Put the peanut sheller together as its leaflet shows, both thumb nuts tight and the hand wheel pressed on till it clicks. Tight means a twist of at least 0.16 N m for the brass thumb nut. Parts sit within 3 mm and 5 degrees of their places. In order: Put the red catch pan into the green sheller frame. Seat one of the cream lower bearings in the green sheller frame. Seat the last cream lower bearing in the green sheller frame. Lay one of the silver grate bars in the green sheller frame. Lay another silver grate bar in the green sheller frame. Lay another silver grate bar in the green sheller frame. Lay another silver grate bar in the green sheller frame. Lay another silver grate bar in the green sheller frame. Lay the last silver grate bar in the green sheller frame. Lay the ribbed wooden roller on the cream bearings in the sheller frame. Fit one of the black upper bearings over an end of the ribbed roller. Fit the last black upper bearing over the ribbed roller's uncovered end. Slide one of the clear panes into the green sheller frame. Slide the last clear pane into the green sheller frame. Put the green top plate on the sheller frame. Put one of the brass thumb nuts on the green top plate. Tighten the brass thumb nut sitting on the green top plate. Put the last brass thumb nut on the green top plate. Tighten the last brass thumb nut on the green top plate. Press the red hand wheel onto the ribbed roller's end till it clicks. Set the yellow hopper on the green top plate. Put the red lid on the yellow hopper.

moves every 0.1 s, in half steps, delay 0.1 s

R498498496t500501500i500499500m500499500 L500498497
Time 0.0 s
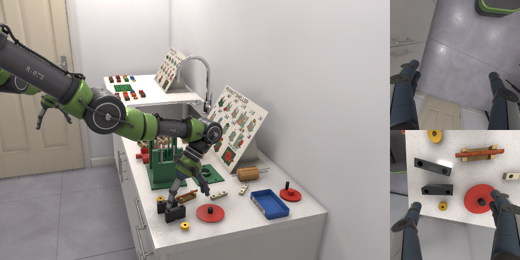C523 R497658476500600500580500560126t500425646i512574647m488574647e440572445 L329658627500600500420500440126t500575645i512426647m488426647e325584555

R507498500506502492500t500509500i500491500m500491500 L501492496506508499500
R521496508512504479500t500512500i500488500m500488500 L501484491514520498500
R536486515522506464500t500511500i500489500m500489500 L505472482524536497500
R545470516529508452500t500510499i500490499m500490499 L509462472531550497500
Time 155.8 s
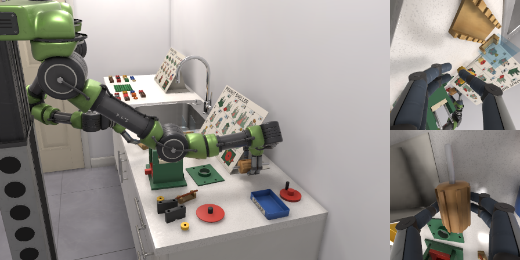C523 R557659538492596525526526407046t500470644i512532646m488532646e481612489 L443654588576564512539441571013t500516646i512485647m488486647e314624602

R498434499e502442501 L499438498e499446496
R498440499e502442501 L499444498e499446496
R498444499e502442501 L499446498e499446496
R499442498e502442501 L498442499e499446496
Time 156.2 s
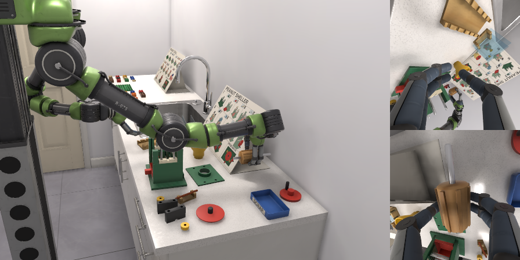C523 R557649538492596525526526407046t500470644i512532646m488532646e481603489 L443644588576564512539441571013t500516646i512485647m488486647e314615602

R499442498e502442501 L496444499e499446496
R499442498e502442501 L496444499e499446496
R496444499e502444501 L497446497e499446496
R496444499e502444501 L499446498e499446496
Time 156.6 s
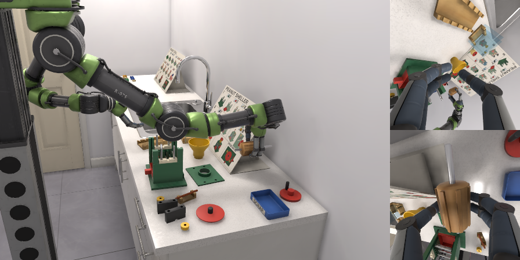C523 R557640538492596525526526407046t500470644i512532646m488532646e481594489 L442635588576564512539441571013t500516646i512485647m488486647e314606602

R496446499e502442501 L499448498e499446496
R498452499e502440501 L498454499e499446496
R498466499e502454501 L496468499e499458496
hold
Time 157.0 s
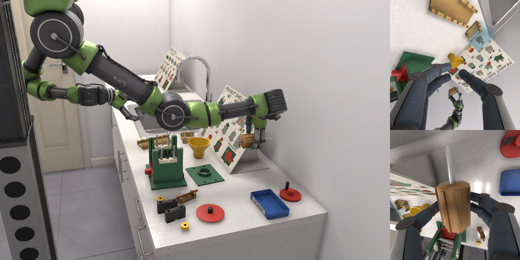C523 R557633538492596525526526407046t500470644i512532646m488532646e481587489 L443628588576564512539441571013t500516646i512485647m488486647e314599602

hold
hold
hold
R494490498499488475500 L499498498
R488484498500476452500
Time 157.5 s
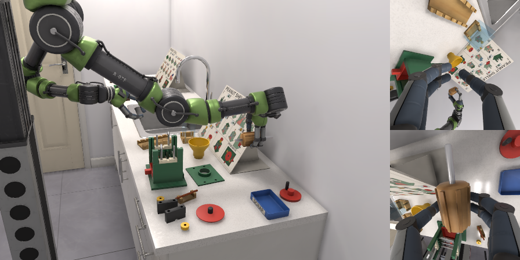C523 R557632538493596525526526407046t500470644i512532646m488532646e480585489 L443627588576564512539441571013t500516646i512485647m488486647e314596602

R477478499500464431500
R469476499498458422500t500523493i500476493m500476493
R461474499496452417500
R456474499491448418500
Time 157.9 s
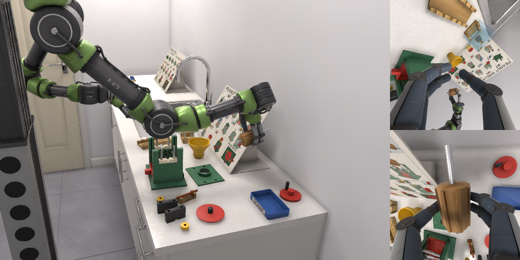C523 R555629538524593527551511415046t500470644i512532646m488532646e466599487 L443627588576564512539441571013t500516646i512485647m488486647e314596603

R450474499488446421500
R446474498486444423500
R440476498483442426500
R434476499480440427500
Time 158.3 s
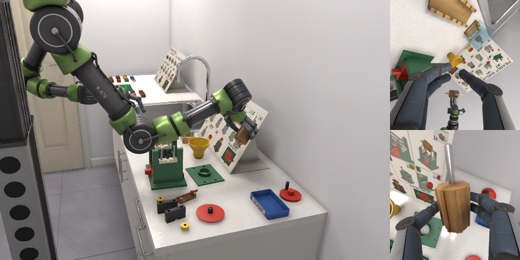C523 R549625538552579532571482432046t500469644i512532646m488532646e454608486 L443627588576564512539441571013t500516646i512485647m488486647e314596602

R429476499478438428500
R427476499475436430500
R425478498473434431500
R423478498472434435500
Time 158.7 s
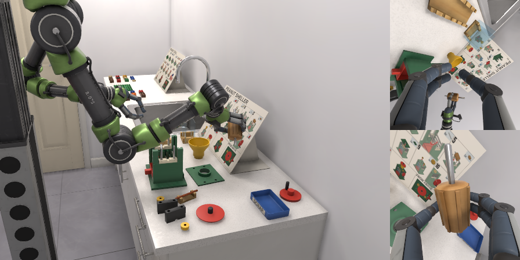C523 R537621538568556547573440467046t500469644i512531646m488532646e436616482 L443627588576564512539441571013t500516646i512485647m488486647e314596602

R421480497469434438500
R421482499466432440500
R421484499464430441500
R421484499460430444500
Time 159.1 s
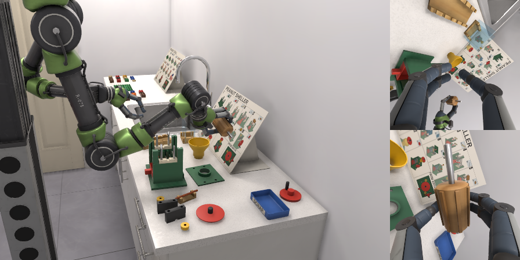C523 R525618538564542564551414505046t500469644i512531646m488531646e424619478 L443627588576564512539441571013t500516646i512485647m488486647e314596602

R421486499460430446500
R421488499459428450500
R423490500456428451500
R425490500456426453500
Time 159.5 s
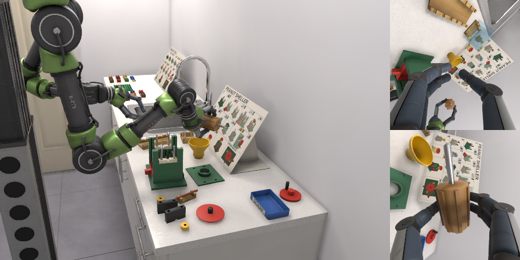C523 R513616539550540577519409535046t500469644i512531646m488531646e418620477 L443627588576564512539441571013t500516646i512485647m488486647e314596602

R427494501453426454500
R429494501453426456500
R431498500452426458500
R431500500451426460500
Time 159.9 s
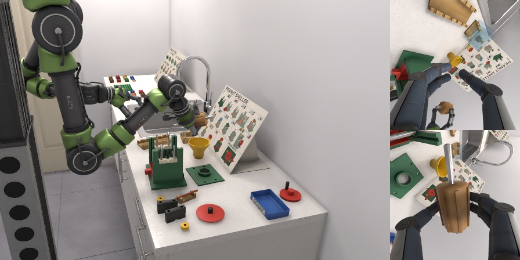C523 R499615539525553581471424559046t500469644i512531646m488531646e414620476 L443627588576564512539441571013t500516646i512485647m488486647e314596602

R435504501451424462500
R437506502450424464500
R441512503450424464500
R443514503450424466500
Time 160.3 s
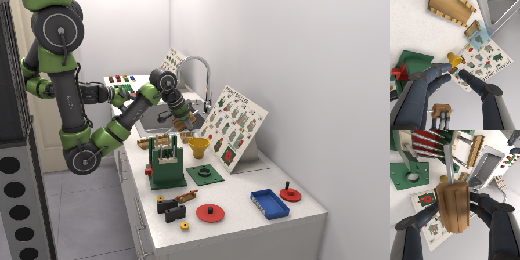C523 R489616539508569572436448557046t500469644i512531646m488531646e413620476 L442627588576564512539441571013t500516646i512485647m488486647e314596602

R446520505450424466500
R451524504449424468500
R455530505449424470500
R459536504446424471500
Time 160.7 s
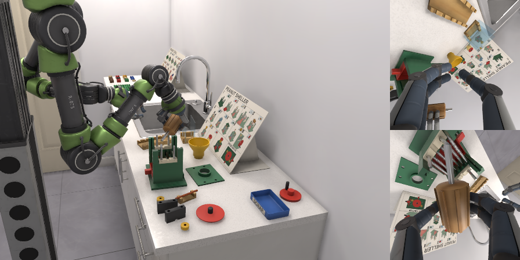C523 R479620540496589546406480529046t500469644i512531646m488531646e412620476 L442627588576564512539441571013t500516646i512485647m488486647e314596602

R465544504445424475500
R472554504444428477500
R482564505453440482500
R489570503464456487500
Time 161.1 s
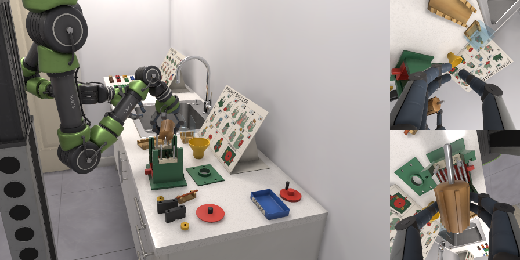C523 R474629540496599514400497490046t500469644i512531646m488531646e411621476 L442627588576564512539441571013t500516646i512485647m488486647e314596602

R494574500479474494500
R496570499
R497550497
R499526498
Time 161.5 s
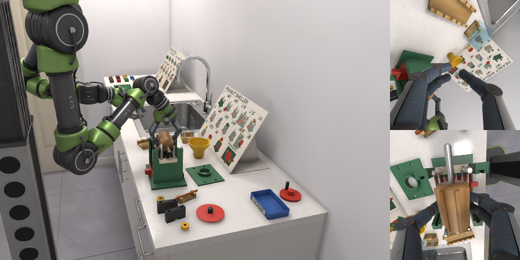C523 R473641540499600501403499475046t500469644i512531646m488531646e408621473 L442627588576564512539441571013t500516646i512485647m488486647e314596602

R499508498
R500500500501500498500
hold
hold
